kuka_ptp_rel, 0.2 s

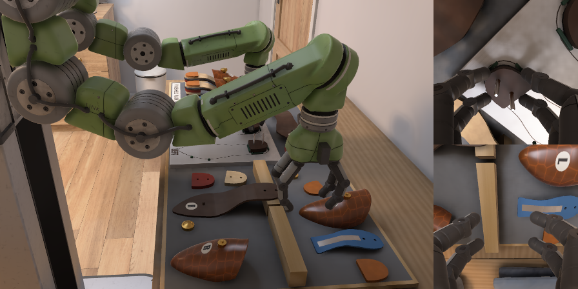R joints 8 -4 60 62 105 164 95, 513 -259 127, 0 0 -100, 100 3 0, 59, tips 19 -38 147, 18 37 147, -18 37 146, -18 -37 147. L joints 4 -20 79 42 44 -126 87, 487 229 49, -2 0 -100, -68 -73 1, 36, tips 19 25 147, 18 -26 146, -18 -26 146, -18 25 146. Torso joints 712. Base. Camera 300 -845 565, 7 87 -48, 100 -7 1

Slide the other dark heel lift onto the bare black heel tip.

R: GRIP(59.1)
L: PTP_REL {A1 -0.04, A2 0.41, A3 -0.73, A4 -0.16, A5 -0.46, A6 0.76, A7 -0.43}
L: GRIP(36.0)
L: SET_thumb({thumb_x 0.1, thumb_y 4.0, thumb_z 1.0})
L: SET_index({index_x 0.0, index_y -4.1, index_z 0.1})
L: SET_middle({middle_x 0.0, middle_y -6.0, middle_z 1.0})
L: SET_ring({ring_x 0.0, ring_y 3.1, ring_z 0.0})
